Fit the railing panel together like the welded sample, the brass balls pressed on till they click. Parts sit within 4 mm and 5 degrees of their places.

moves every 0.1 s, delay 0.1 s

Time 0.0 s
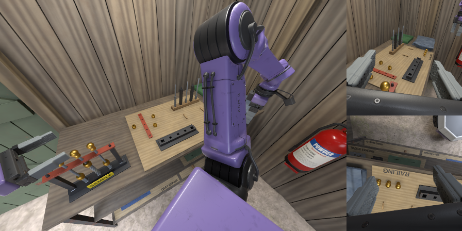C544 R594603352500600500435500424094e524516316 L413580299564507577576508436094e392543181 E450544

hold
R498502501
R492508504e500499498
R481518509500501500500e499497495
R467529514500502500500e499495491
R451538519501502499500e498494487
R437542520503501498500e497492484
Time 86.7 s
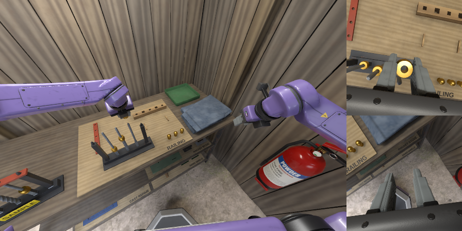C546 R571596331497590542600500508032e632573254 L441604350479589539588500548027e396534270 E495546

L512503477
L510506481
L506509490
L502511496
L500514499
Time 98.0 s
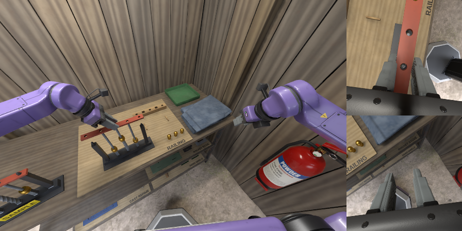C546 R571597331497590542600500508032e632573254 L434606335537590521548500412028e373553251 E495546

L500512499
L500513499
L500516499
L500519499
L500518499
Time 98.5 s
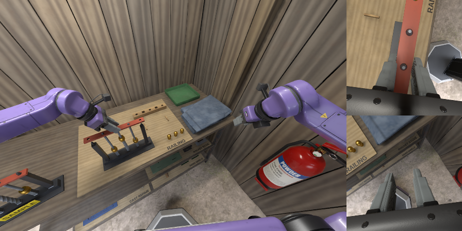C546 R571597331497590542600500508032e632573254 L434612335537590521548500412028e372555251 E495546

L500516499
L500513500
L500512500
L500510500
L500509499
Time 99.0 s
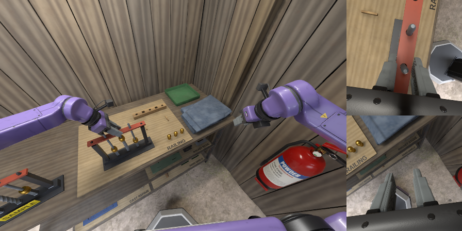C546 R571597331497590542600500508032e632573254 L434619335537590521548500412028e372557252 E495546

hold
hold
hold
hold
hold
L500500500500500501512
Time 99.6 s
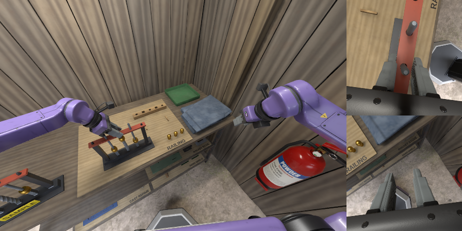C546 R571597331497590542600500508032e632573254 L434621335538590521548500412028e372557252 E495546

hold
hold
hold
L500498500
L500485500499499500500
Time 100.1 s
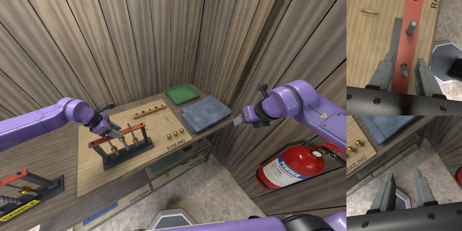C546 R571597331497590542600500508032e632573254 L434621335537591521548501412040e372557253 E495546

L501469500500498500500
L504451502500495500500
L510442506500493500500
L525450514500490500500
L540469521500487500500
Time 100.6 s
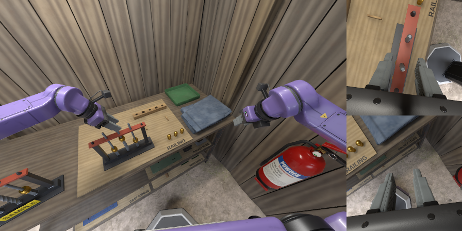C546 R572597331497590542600500508032e632573254 L436605337536591523553501415040e373553252 E495546

L552495525500485500500
L558515525500484500500e535476541
L560529522500484499500e538481543
L559536520500484499500
L559540518501484499500
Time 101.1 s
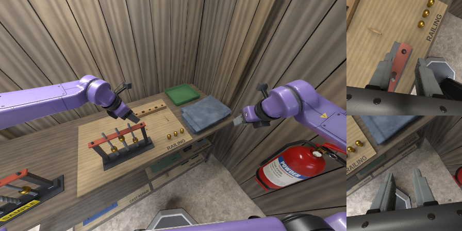C546 R571597331497590542600500508032e632573254 L457606346529591529570501428040e385542265 E495546

L558541517501484499500
L558542517501484499500
L557544517501484499500
L552548516501483499500
L546554514501483500500
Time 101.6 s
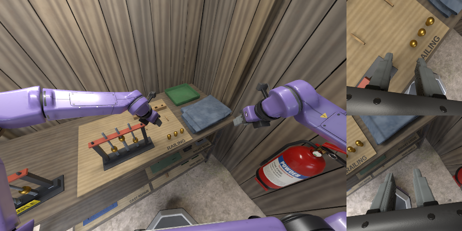C546 R571597331497590542600500508032e632573254 L480622353522591535584500446040e405540283 E495546

L536560511501483500500
L527564508501483500500
L516561505501485499500e540525521
L508552502501488499500
L502535501501492499500
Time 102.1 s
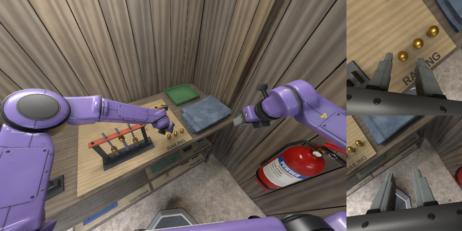C546 R571597331497590542600500508032e632573254 L493646357513591540594501467040e427548296 E495546

hold
hold
hold
hold
hold
hold
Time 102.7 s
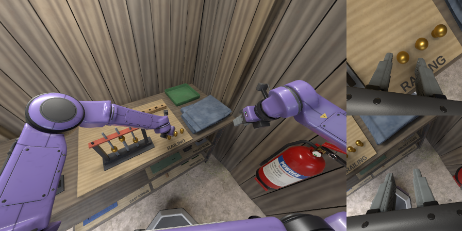C546 R571597331497590542600500508032e632573254 L493653357512590541596500472040e431552298 E495546

L500511502
L501521504
L501531506499500500500
L501534507
L501532506
L501526505
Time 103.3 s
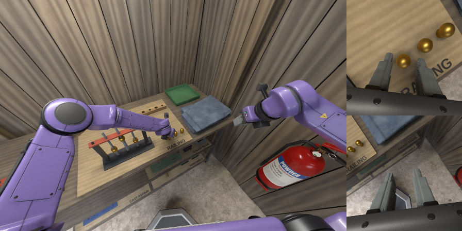C546 R571597331497590542600500508032e632573254 L493661359512591540596500472040e433558300 E495546

L501517503
L501508501
hold
L500500500500500500460
hold
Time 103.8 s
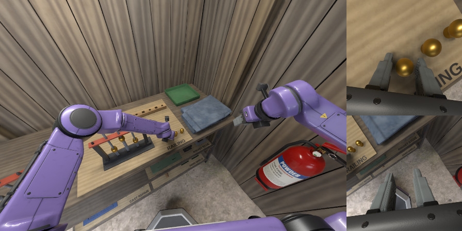C546 R571597331497590542600500508032e632573254 L494668360512591540596500472040e435563302 E495546

hold
hold
L500497500
L500485500
L500469500501499500500
L500451500501498500500
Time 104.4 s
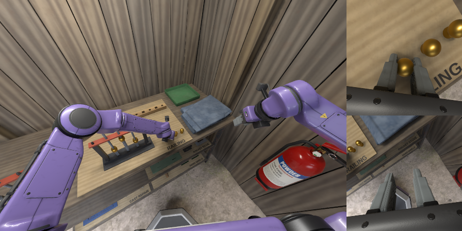C546 R571597331497590542600500508032e632573254 L494667360512591540596500472026e435563302 E495546

L499439499500497500500e491461487
L499432499500497500500
L499429499499496500500
L499429500499496500500
L498428499499496500500
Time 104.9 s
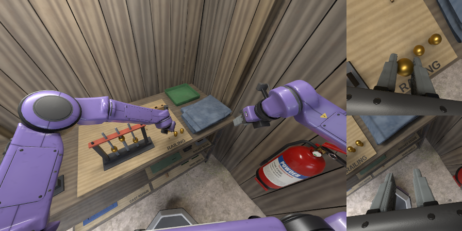C546 R571597331497590542600500508032e632573254 L494644360510590542597500475026e431548297 E495546

L492430497500496500500
L484432495500495500500
L469441490500493500500
L455452486500492500500
L443467482499491501500e460478466
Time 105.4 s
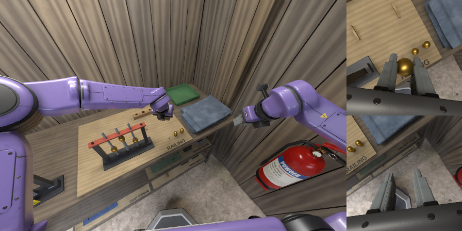C546 R571597331497590542600500508032e632573254 L489616359508590542598500482026e423535288 E495546

L435479480499490501500e458483464
L432487479499490500500e456488463
L431490478499490500500e455494461
L431492478500490500500
L430493478500490501500
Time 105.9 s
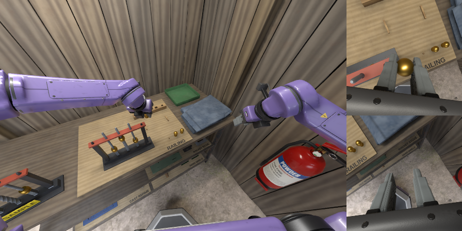C546 R571597331497590542600500508032e632573254 L464606352503590543600500495026e406528273 E495546

L430493478499490501500
L430493478499490501500
L430494477499490500500
L432496478499490500500e459525457
L441502481499491500500e460534466
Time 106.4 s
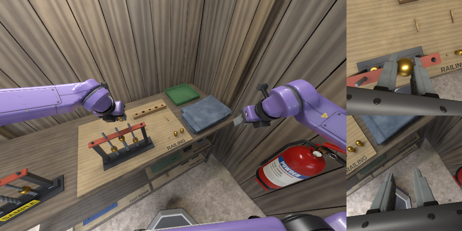C546 R571596331497590542600500508032e632573254 L436602343497590543600500508026e388531256 E495546

L453508485499492501500e466538477
L470509490500494501500
hold
hold
hold
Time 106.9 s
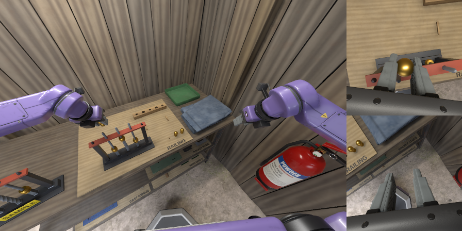C546 R572596331497590542600500508032e632573254 L419604337493591542598500518026e376543246 E495546

hold
hold
hold
hold
L499500500
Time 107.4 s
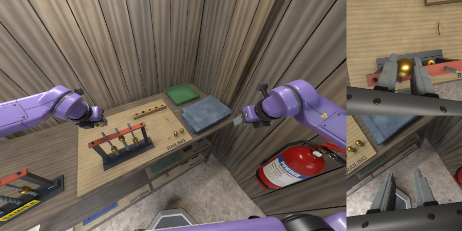C546 R571597331497590542600500508032e632573254 L418604337492590542598500519026e376543246 E495546

hold
hold
hold
L502501487e492513493
L505502476e485525488
L505504473e484528486
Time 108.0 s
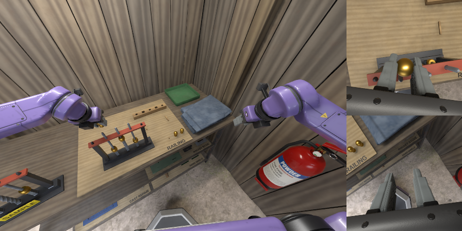C546 R571597331497591542600500508032e632573253 L418604335492591542598500518026e375544245 E495546

L504506480e488523491
L502509489e493516497
L501512496e495513500
L501514499e496512502
L500514500
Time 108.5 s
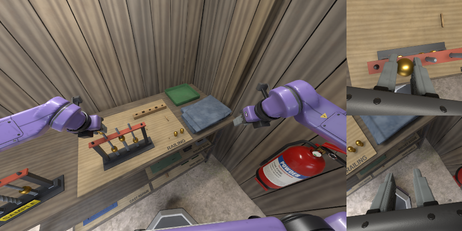C546 R571597331497590542600500508032e632573254 L420608329492590542598500518026e370553242 E495546

L500510499
hold
hold
hold
hold
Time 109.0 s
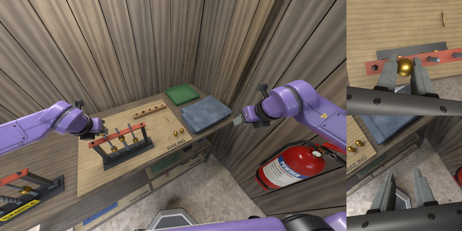C546 R571597331497590543600500508032e632573254 L420610329492590542598500518026e369556242 E495546

L499506501
L499510501
L499514501
L499517501
L498520502
L497522502
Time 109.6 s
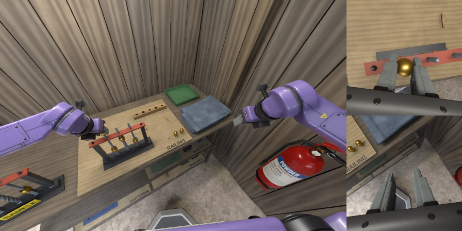C546 R571597331496590543600500508032e631573255 L419611330492589544598500518026e369556243 E495546

hold
L497520501
hold
hold
hold
L497514500
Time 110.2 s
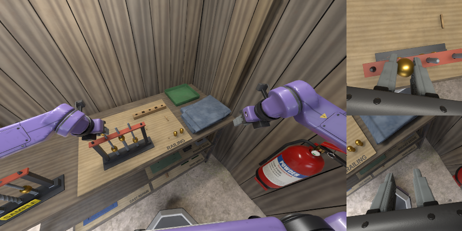C546 R571597332496590543600500508032e631573255 L419612331492589545598500518026e368557244 E495546

L497508499
L497504498
L498499498
L498496499
L499493499e501498502
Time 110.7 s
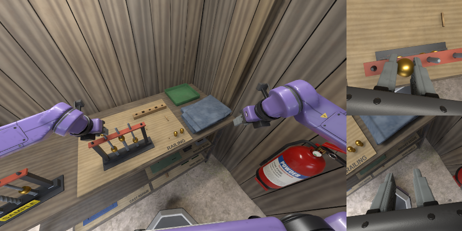C546 R571597331497591542600500508032e632573254 L420611329493590543598499518026e369557242 E495546

L500492499e500500502
L500493499
hold
hold
hold
L500502499
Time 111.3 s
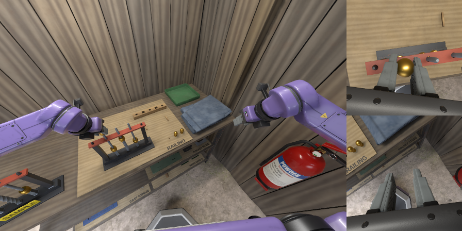C546 R571597331497590542600500508032e632573254 L420610329493591542598499518026e369557242 E495546

L500504499
L500506499
L499505499500500500514
hold
hold
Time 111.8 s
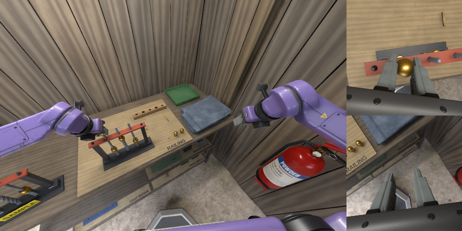C546 R571597331497590542600500508032e632573254 L420612329493590542598499518026e369558242 E495546

hold
hold
L500500500499500501500
L500498500
L501485499
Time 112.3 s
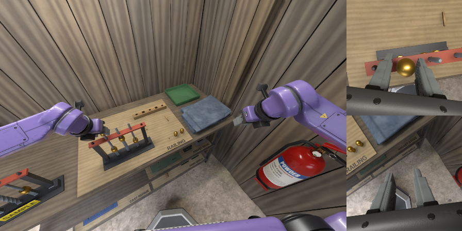C546 R571597331497590542600500508032e632573254 L420612329492590542598500518040e369558242 E495546

L501471496500501500500e499501496
L504460484500503500500e496511491
L509460473500505500500e493519488
L523481472500507500500
L538506480500508500500
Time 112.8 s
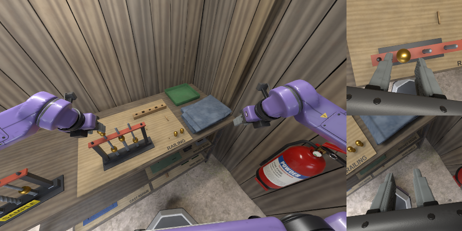C546 R571597331497591542600500508032e632573254 L421599324494590542599500515040e368560240 E495546

L549527496500509500500
L555536510500509500500
L557540520500508500500
L557541523500508499500
L557541524500508499500
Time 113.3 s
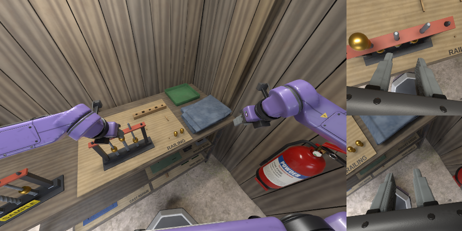C546 R571597331497590542600500508032e632573254 L441610324497590543600501504040e372553250 E495546

L557541524500508499500
L557541525501508499500
L557542525501508499500
L557542525501508499500
L557541525501508499500
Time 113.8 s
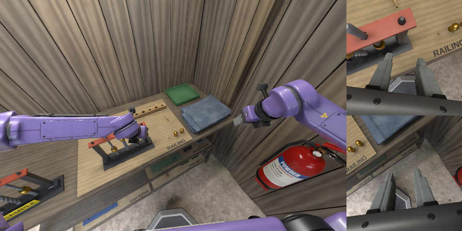C546 R571597331497590542600500508032e632573254 L463626334502590543600501493040e389548275 E495546

L557541525501508499500
L557540526501508499500
L556540528501508499500
L555538530500508499500
L552535537500508499500
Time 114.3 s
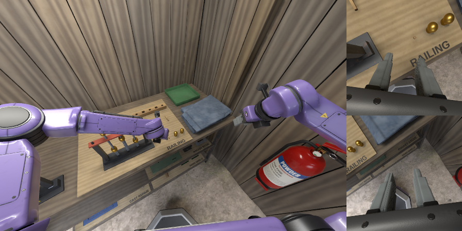C546 R571597331497590542600500508032e632573254 L486643345507590542598501483040e409556294 E495546

L548529543501508499500
L538520545501507499500
L527512541501506499500
L515505529
hold
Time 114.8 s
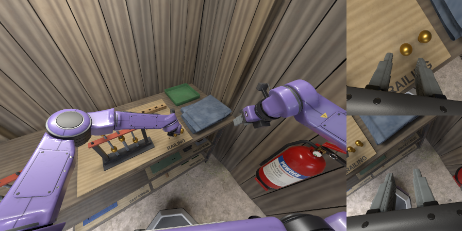C546 R571597331497590542600500508032e632573254 L503652361511591541596500473040e427568302 E495546

L502500507
hold
hold
hold
L500510503
L501521505501500500500
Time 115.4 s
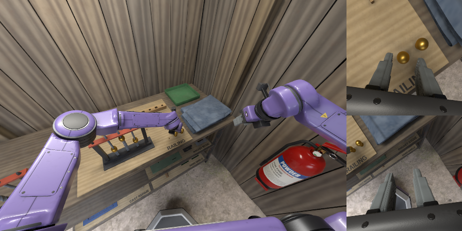C546 R571597331497590542600500508032e632573254 L504653363512590541596500472040e430570302 E495546

L501531506
L502534507
L502531506
L502526505
L501517503
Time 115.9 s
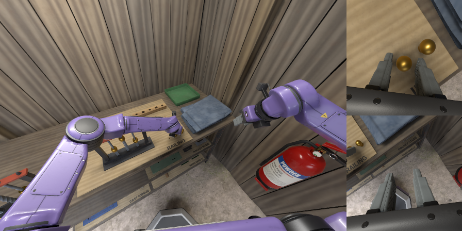C546 R571597331497590542600500508032e632573254 L505663366512590542596500472040e433577303 E495546

hold
hold
L500500500500500500460
hold
hold
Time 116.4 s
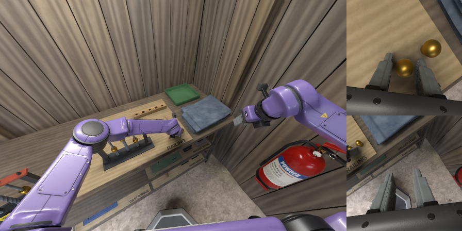C546 R571597331497590542600500508032e632573254 L505668367512590542596500472028e435580303 E495546

hold
L500498500
L499485500
L499470500
L499452500501499500500
L498441499500497500500
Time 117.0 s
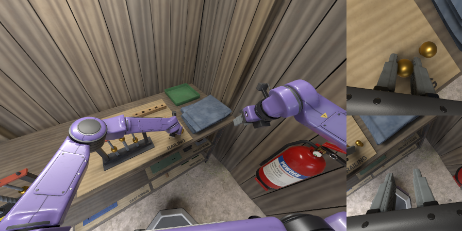C546 R571597331497590542600500508032e632573254 L505662367512590542596500472026e434578303 E495546

L492434498500496500500
L483433497500495500500
L471438496500494500500
L459445495500492500500
L448455494499491500500
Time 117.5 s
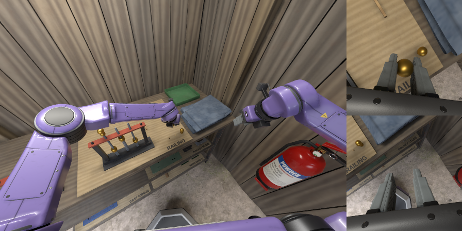C546 R571597331497590542600500508032e632573254 L499637366510589544598500478026e426563301 E495546

L441462493499491500500
L436468492499491501500e455476475
L434472491499491501500
L433474491499491501500
L433474491500491500500
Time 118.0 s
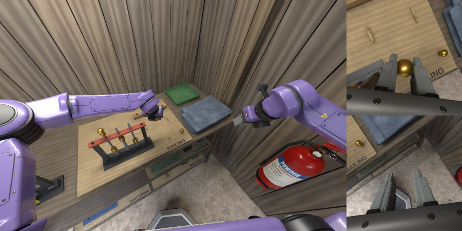C546 R571597331497590542600500508032e632573254 L475622363504590544600500490026e409552292 E495546

L433474491500491500500
L433474491500490500500
L433474490499490500500
L434475487499490500500
L439476477499489501500
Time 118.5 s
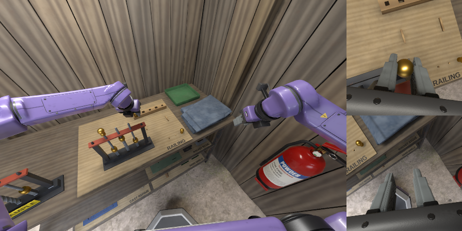C546 R571597331497590542600500508032e632573254 L448611360499590544600500503026e391548278 E495546

L447478467499489501500
L464484460500490501500
L481491459500492500500
L493496470
L498499484499497500500
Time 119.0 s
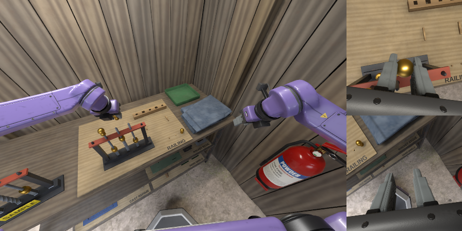C546 R572597331497590542600500508032e632573254 L432604347493589544599500516026e379548262 E495546

hold
hold
hold
hold
hold
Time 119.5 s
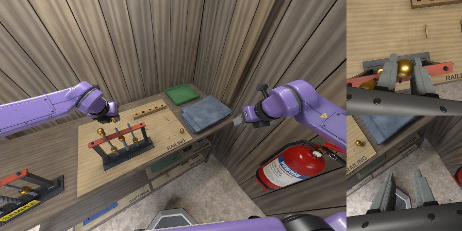C546 R571597331497591542600500508032e632573254 L431604344492590543598500518026e378549259 E495546

hold
L501500500
hold
hold
L500499499
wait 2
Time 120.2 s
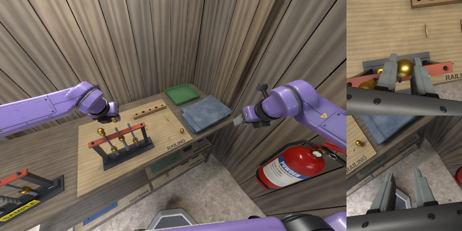C546 R571597331497590542600500508032e632573254 L431604344492590543598500518026e378549259 E495546

hold
L502502488
L504503477
L505506475
L503507480
L502509489
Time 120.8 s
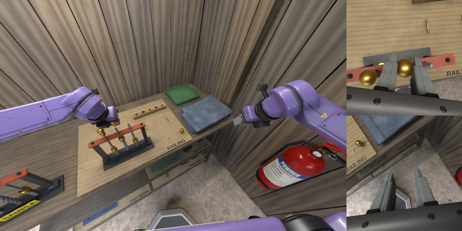C546 R571597331497590542600500508032e632573254 L432605338492590544598500518026e376550257 E495546

L501511496
L500514499499500500500
L500515500
L500511499
hold
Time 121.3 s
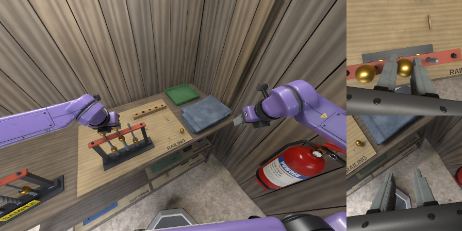C546 R571597331497590542600500508032e632573254 L432610336492590543598500518026e375551256 E495546

hold
hold
hold
L499507501
L499510501
L499514501
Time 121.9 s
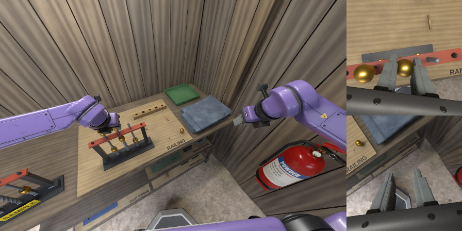C546 R571597331497590543600500508032e632573254 L433610336492590544598500518026e375552256 E495546

L498517502
L498520503
L497522502
L497522502
hold
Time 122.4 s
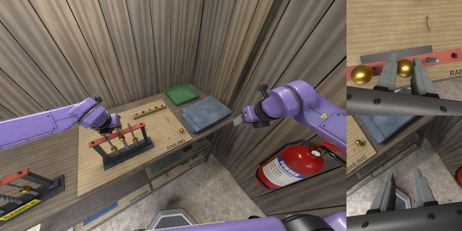C546 R571597331496590543600500508032e631573255 L432612338492589546599500517026e374552258 E495546

hold
hold
L497514500
L498508499
L498504499
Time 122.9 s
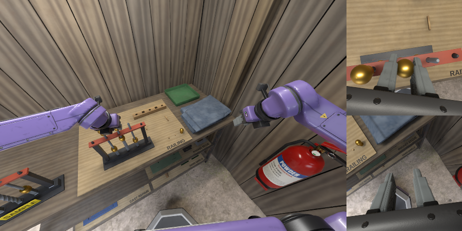C546 R571597331496590543600500508032e631573255 L432612337492589545598500517026e374552258 E495546

L499500499
L499496499
L499493499
L500492499
hold
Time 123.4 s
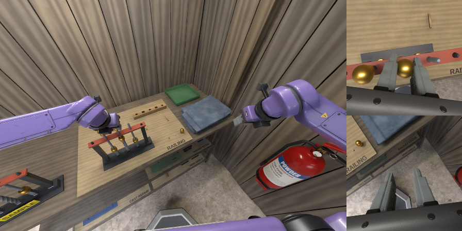C546 R572596331497591542600500508032e632573253 L433611336493590543598499518026e375552256 E495546

hold
L500498499
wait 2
L500501499
L500504499
L500505499
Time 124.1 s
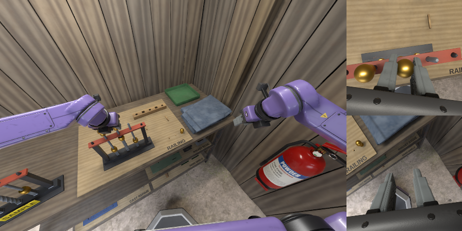C546 R571597331497590542600500508032e632573254 L433610336493590543598500518026e375551256 E495546

L500505499500500501514
hold
hold
hold
L500499501
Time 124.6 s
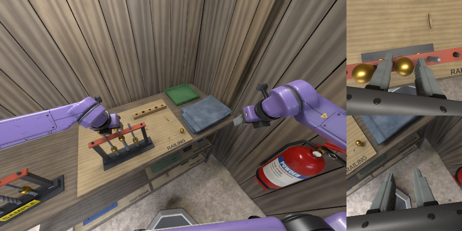C546 R571597331497590542600500508032e632573254 L433612336492590543598500518040e375552257 E495546

L499486501
L499472504500501500500
L498460514500503500500
L499458526500505500500
L509475537500506500500
